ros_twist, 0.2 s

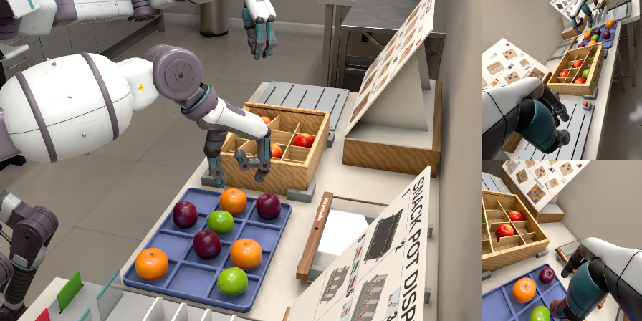R 882 -144 924, 0 0 -100, 87 50 0, 32, tips 22 22 153, 22 94 155, 8 54 93. L 745 436 960, 0 0 -100, -71 71 0, 16, tips 22 -40 153, 34 -76 155, 9 -76 154. Base. Camera 1154 -966 1459, -27 82 -50, 95 31 -1

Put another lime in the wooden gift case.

right_twist: {linear: {x: 0.050, y: -0.229, z: 0.000}, angular: {x: 0.03, y: 0.00, z: -0.59}}
right_gripper: {position: 0.032}
right_thumb: {thumb_x: 0.000, thumb_y: 0.000, thumb_z: 0.000}
right_index: {index_x: 0.000, index_y: 0.000, index_z: 0.000}
right_middle: {middle_x: 0.000, middle_y: 0.000, middle_z: 0.000}
left_twist: {linear: {x: 0.000, y: 0.000, z: 0.000}, angular: {x: 0.00, y: 0.00, z: 0.00}}
left_gripper: {position: 0.016}
left_thumb: {thumb_x: 0.000, thumb_y: 0.000, thumb_z: 0.000}
left_index: {index_x: 0.000, index_y: 0.000, index_z: 0.000}
left_middle: {middle_x: 0.000, middle_y: 0.000, middle_z: 0.000}
cmd_vel: {linear: {x: 0.000, y: 0.000}, angular: {z: 0.00}}
